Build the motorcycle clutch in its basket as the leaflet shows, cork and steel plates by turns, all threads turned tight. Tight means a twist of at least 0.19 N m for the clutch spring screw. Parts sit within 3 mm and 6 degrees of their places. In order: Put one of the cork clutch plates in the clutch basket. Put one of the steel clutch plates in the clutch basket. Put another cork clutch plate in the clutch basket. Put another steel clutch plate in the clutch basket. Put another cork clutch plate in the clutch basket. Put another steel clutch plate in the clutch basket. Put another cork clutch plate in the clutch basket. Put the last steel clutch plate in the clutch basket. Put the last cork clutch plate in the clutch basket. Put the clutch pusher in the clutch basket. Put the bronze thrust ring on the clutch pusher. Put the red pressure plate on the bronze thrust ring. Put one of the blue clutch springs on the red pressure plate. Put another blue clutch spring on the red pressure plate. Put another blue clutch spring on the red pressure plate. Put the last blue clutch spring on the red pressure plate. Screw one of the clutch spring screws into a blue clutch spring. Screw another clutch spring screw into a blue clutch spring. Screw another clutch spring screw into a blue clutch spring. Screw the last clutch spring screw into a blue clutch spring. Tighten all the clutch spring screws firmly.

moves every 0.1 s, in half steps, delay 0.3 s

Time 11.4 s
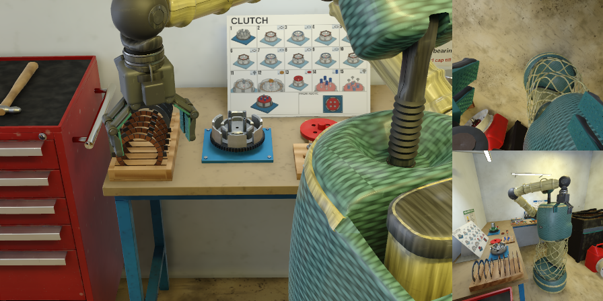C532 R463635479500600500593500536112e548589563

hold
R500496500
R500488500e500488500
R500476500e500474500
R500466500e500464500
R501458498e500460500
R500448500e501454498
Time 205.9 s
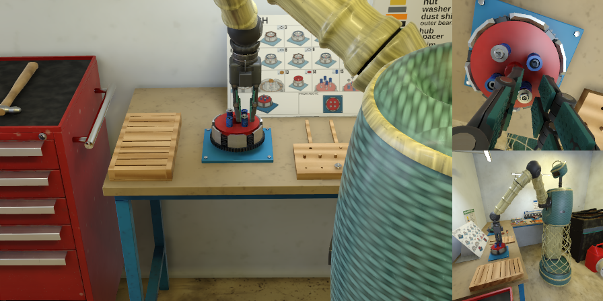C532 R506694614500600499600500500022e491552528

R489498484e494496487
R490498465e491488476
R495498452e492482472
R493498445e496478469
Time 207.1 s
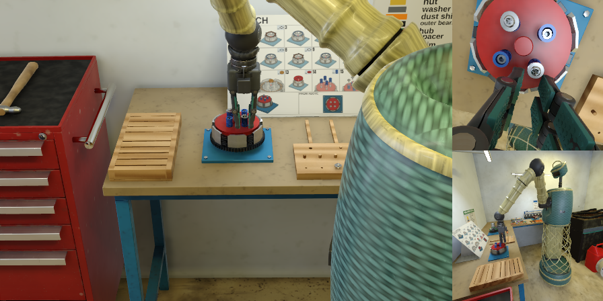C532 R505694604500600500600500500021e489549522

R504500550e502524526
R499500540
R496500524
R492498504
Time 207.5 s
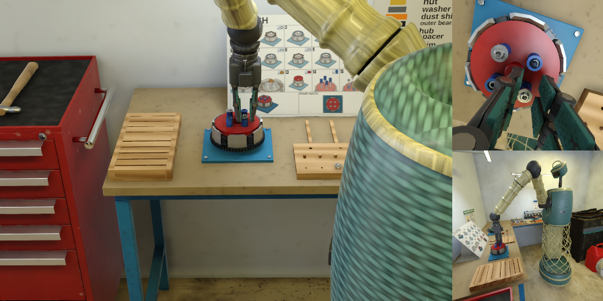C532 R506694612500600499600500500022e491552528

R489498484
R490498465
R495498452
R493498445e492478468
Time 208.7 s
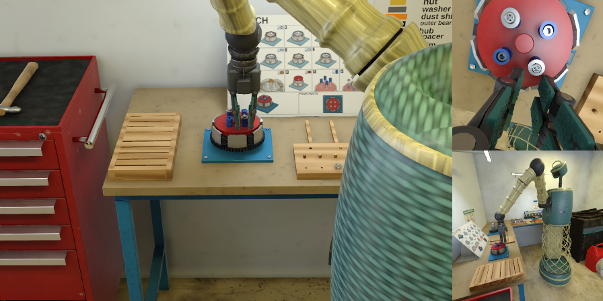C532 R505694603500600500600500500021e489549522

R508498520
R506500534
R506500546
R506500551e501524528
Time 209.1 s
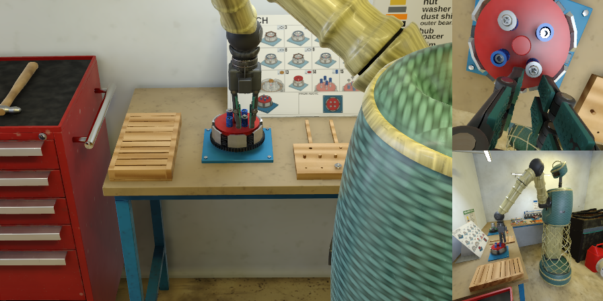C532 R505694604500600500600500500022e490549523

R504500550e500526525
R499500540e500522519
R496500524e499514510
R492500504e494506498
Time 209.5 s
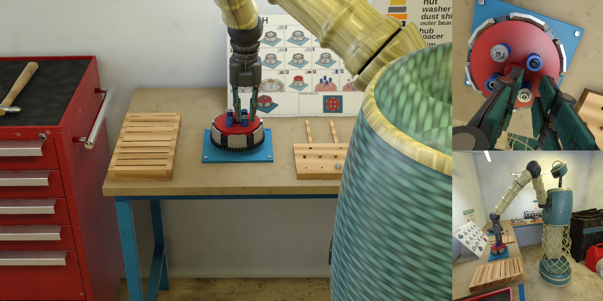C532 R506694614499600499600501500022e491552528

R489498484e492498487
R490496465e490488478
R493496451e492480472
R493496445e494478468
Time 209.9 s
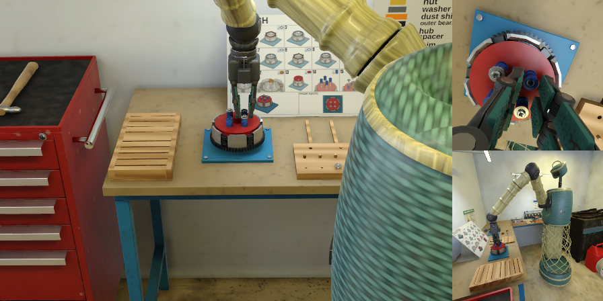C532 R505695618500600499600500499021e491555531

R492498447e497480472
R497498457e501482479
R501496473e503486491
R506498494e505494504
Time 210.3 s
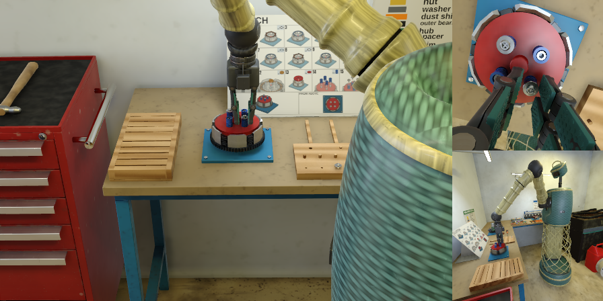C532 R505694608500600500600500499022e489552525

R513498513e509502516
R513500532e509512524
R506500546e506520527
R504500552e503522528
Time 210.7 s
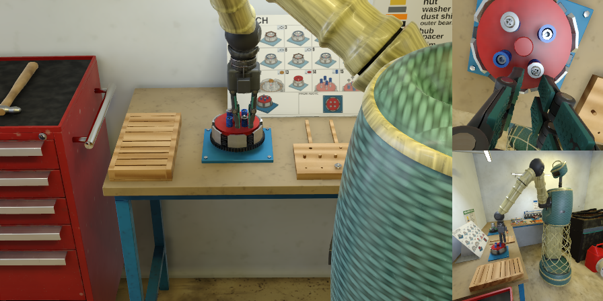C532 R505694604500600500600500500021e489549522

R504500550e503522528
R499500540e501520522
R496500526e497514509
R491498503e495506496
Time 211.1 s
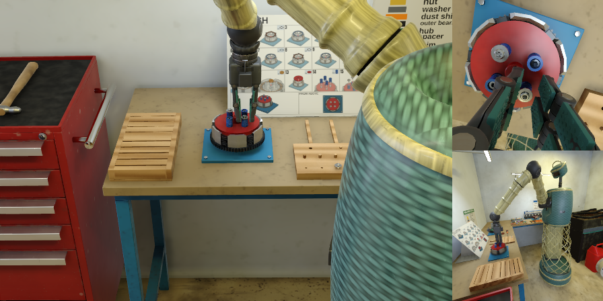C532 R506694614500600499600500500022e491552528

R487498483e492496485
R491496463e492488479
R494496449e492480472
R491498444e493480470
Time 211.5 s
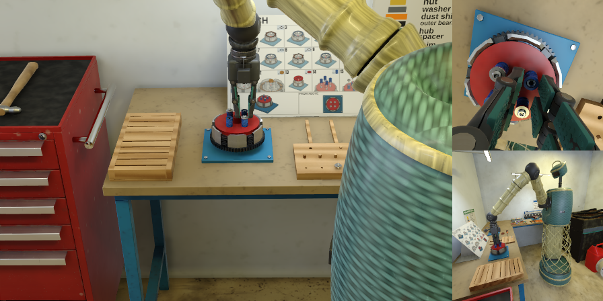C532 R505695618500600499600500499022e491555531

R493498445e497480472
R498498455497500501500e501482479
R502496469e504486489
R502498482e503492497
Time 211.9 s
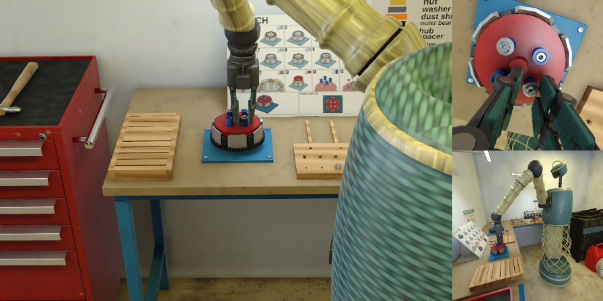C532 R505694609500600500600500499023e489552525

R504500495e502498501
hold
hold
R501470496
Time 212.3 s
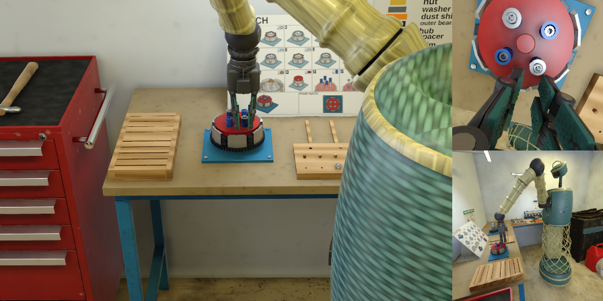C532 R504694603500600500600500500021e489549522

R511446493
R542454480
R578480467500500500504e535460503
R597498461e543462516
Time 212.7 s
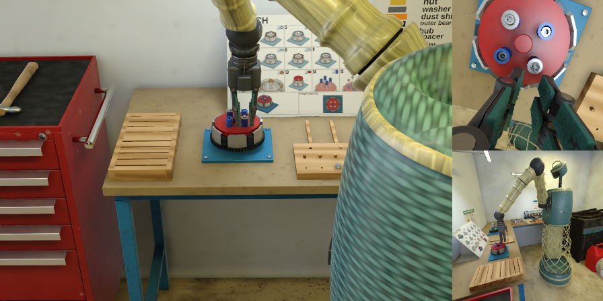C532 R505690603500600499600500500021e490547521

R601504462e553462526
R602506458e561464531
R603508456e566466535
R602512458e571470540
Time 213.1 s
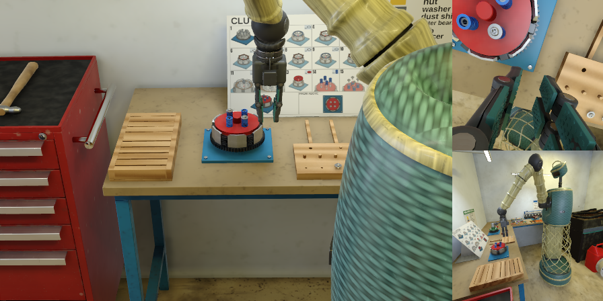C532 R523686596499600499600501500025e497538521

R602516460e577472547
R597528461e587480556
R590540463e598492566
R565560471e598512579
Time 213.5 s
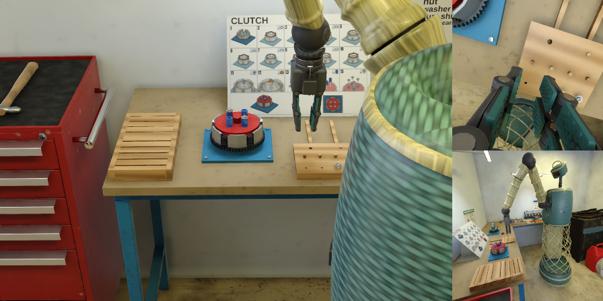C532 R545689587499600500600501500025e513530530

R537574483e590530585
R515568494e569536571
R504552499e547532549
R499524497e523518525
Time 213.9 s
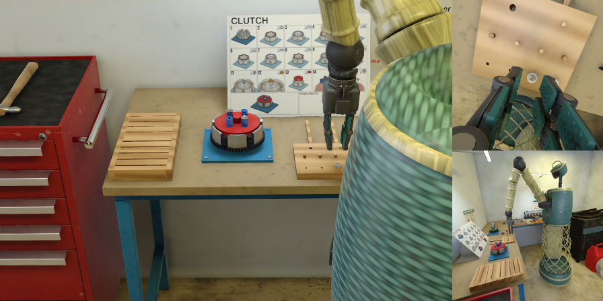C532 R562700580499600499600501500025e536528545

R499504496e508504507
R499496496502500501500e502498501
R499498497
hold
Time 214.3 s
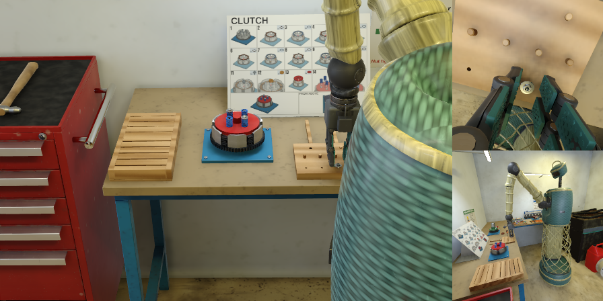C532 R563709580500600499600500500025e547534556

R500502500
R501508498
R499514497
R499518497
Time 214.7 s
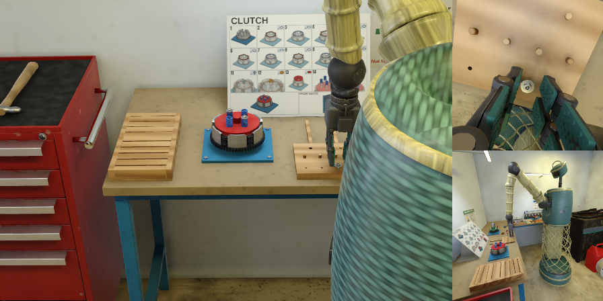C532 R563709580500600500600500500025e547534557

R500516500
R500510500
hold
hold
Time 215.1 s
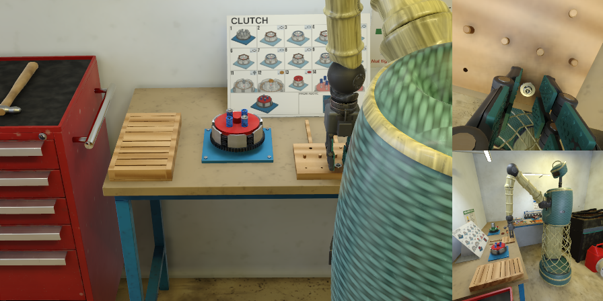C532 R563713580499600500600501500025e550536559

hold
R500500500500500500475
hold
hold
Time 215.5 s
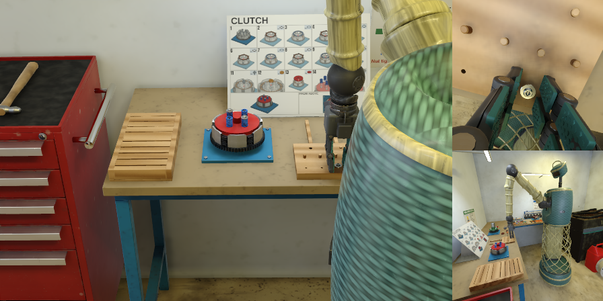C532 R563713580499600500600501500025e552537561

hold
hold
hold
R501484498
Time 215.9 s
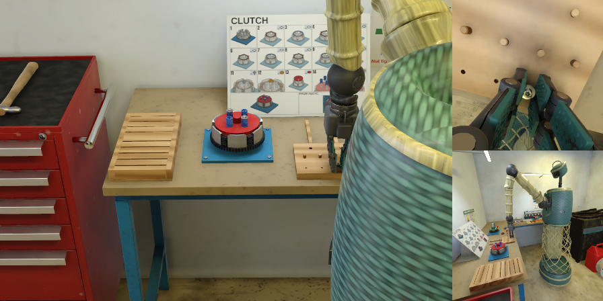C532 R563713580499600500600501500014e552537561

R501460498
R491436503
R477420511503500499500
R463414522e388468406
R454416531502500501500e388482406
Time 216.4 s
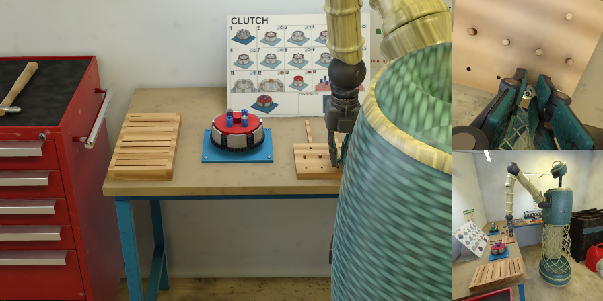C532 R563708580499600500600501500014e548534557

R442428542502500501500e399494418
R430446553e412510435
R422468556e422526457
R415486558
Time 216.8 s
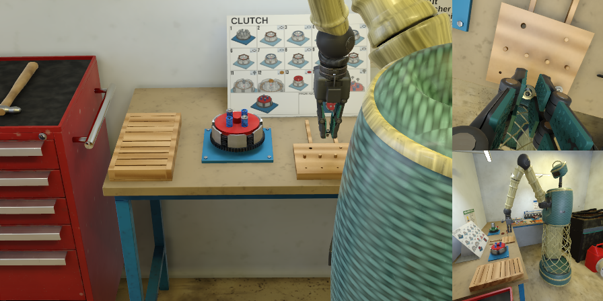C532 R555689586499600502600501500014e526527537

R412496561500500500500
R414500562e449546496
R415500560497500501500e454546499
R414498562e461546504
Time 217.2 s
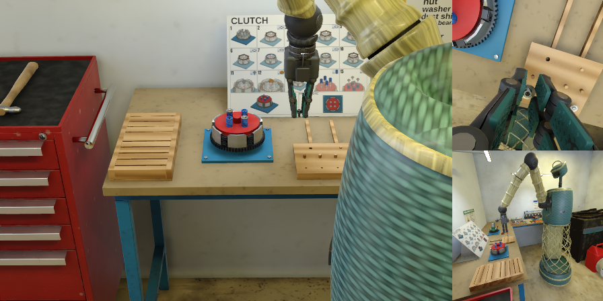C532 R539683597500600501600500500014e508532527

R417498559e466544506
R423500554e472540508
R439506543499500502500e481536513
R458518530
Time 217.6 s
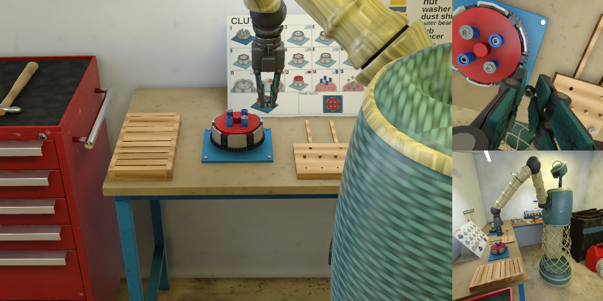C532 R518683612500600499600500500014e496543526

R477528518
R492534506
R500526500
R501512498
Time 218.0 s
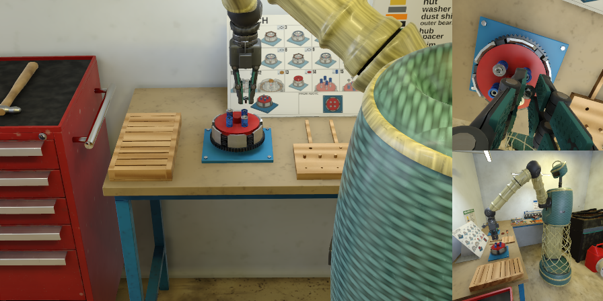C532 R506686621500600499600500499014e491552528

hold
hold
hold
R501500498
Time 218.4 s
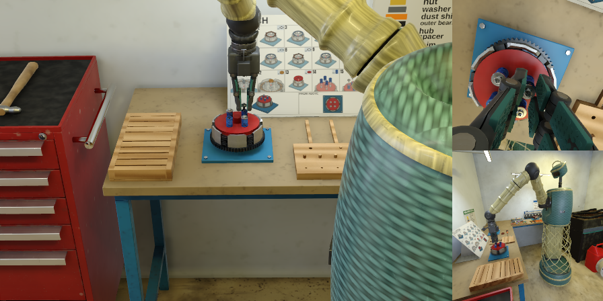C532 R505691621500600499600500500014e491555531

hold
R503502499
R503504499
R501504498
R499502497503500499500
R501502498
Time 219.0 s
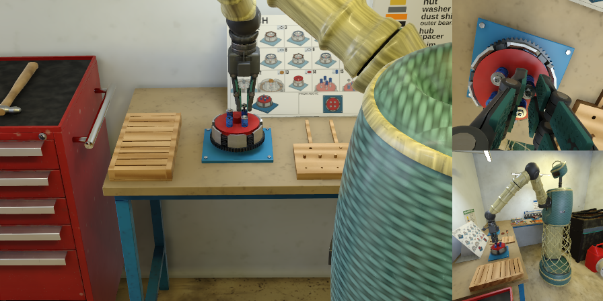C532 R505691621500600499600500499014e491555531

R501504498500500500500
hold
hold
hold
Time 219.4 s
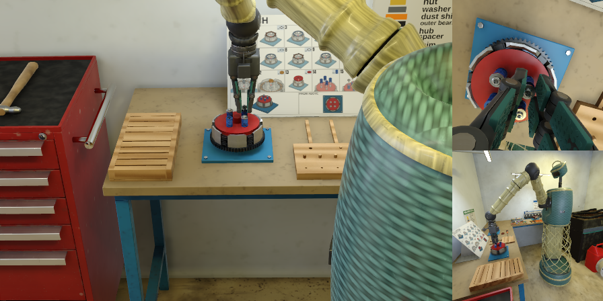C532 R505692621500600500600500500014e491555531

hold
hold
hold
R500500500
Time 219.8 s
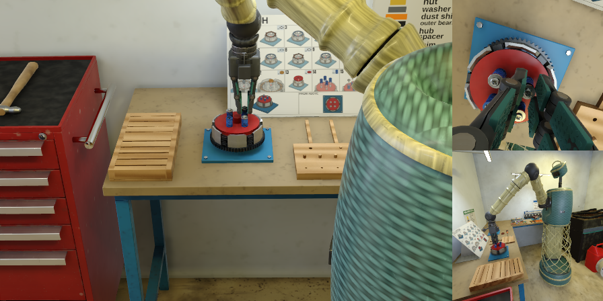C532 R505693621500600500600500499014e491555532

R500502500
R501502498
R501502498
hold
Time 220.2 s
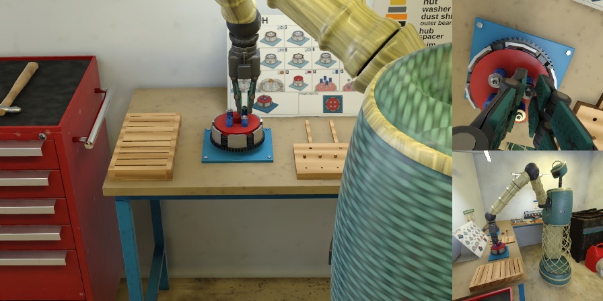C532 R505693621500600500600500499014e491555532

R501500498500500500510
R501498498500500500507
hold
hold
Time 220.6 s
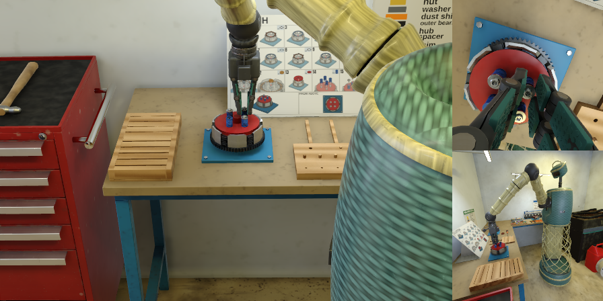C532 R505694621500600500600500499014e491556532

R498500499
R494502500
R491504495
R495502477e489498484
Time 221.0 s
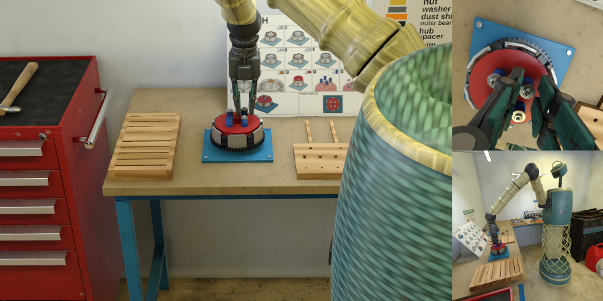C532 R505693621500600499600500499021e491556532

R497500459
R499500458
R503498472
R509498492
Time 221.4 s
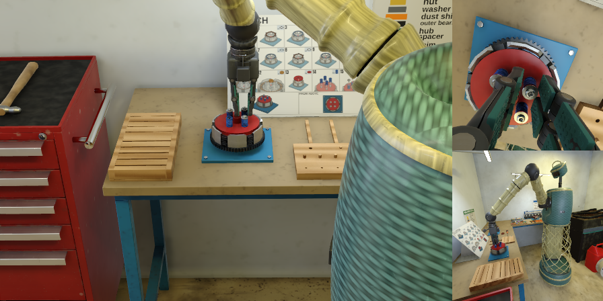C532 R505694620500600500600500499022e490556531

R513500513
R508502532
R506500546
R505500554e504526527
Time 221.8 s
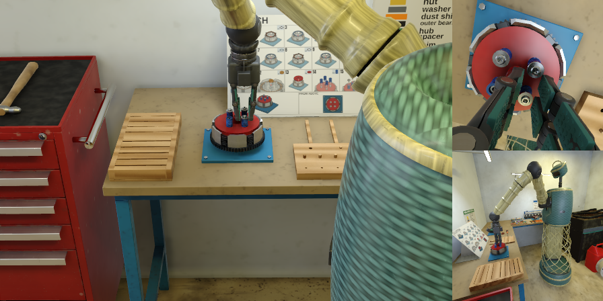C532 R505694614500600500600500500021e490553528

R504500550e503526524
R501500540
R498500525
R492498504
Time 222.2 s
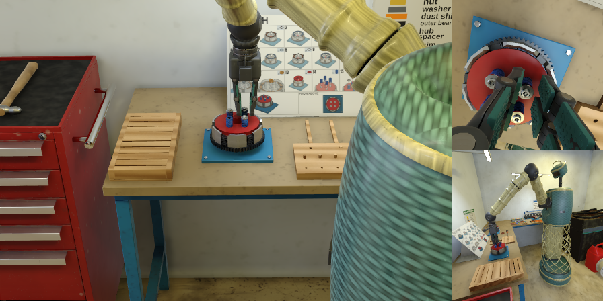C532 R506694621500600499600500500022e491557533

R486498485
R489498465
R495498452
R495498446e488478466
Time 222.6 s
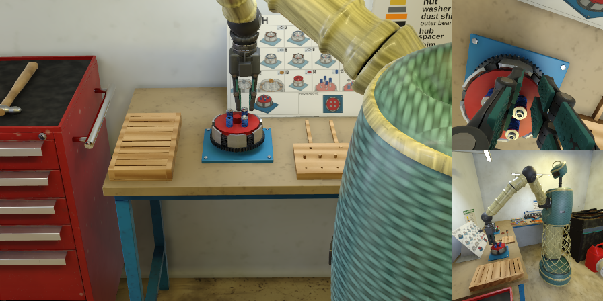C532 R506694628500600499600500499021e492560536

R494496448e488480466
R497498457
R503498473
R507498492
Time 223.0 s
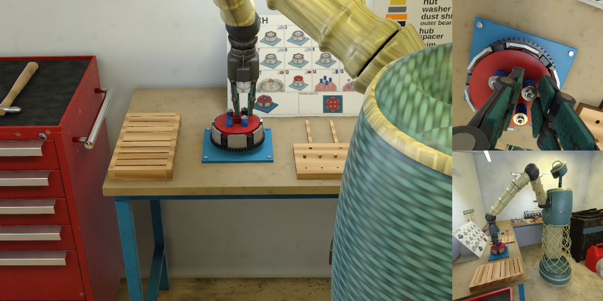C532 R505694619500600500600500500022e490556531

R513500513
R510500533
R508500547
R506500552e504526527
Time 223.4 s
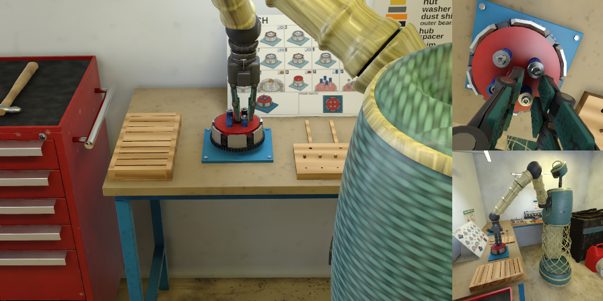C532 R505694614500600500600500500021e490553528

R504500550
R499498540
R496498524
R492500504
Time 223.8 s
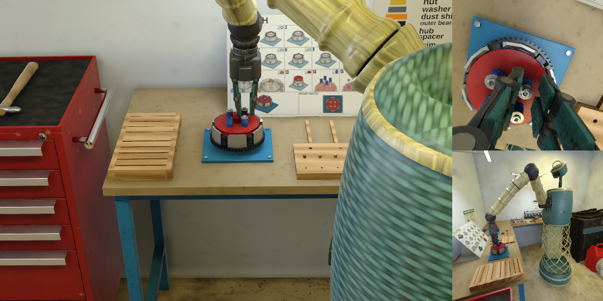C532 R506694622500600499600500500022e491557533

R489498484
R490496465
R494496454
R495498446e487480468
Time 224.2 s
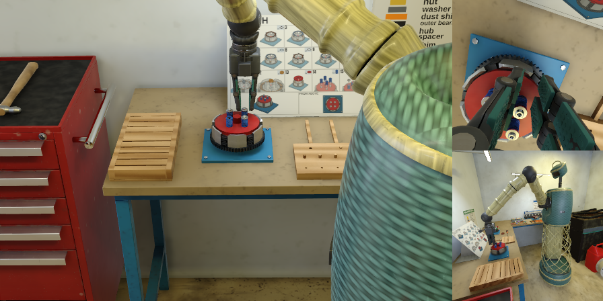C532 R506695628500600499600500499021e492560536

R495498446e488480466
R499498458
R503496472
R503498484
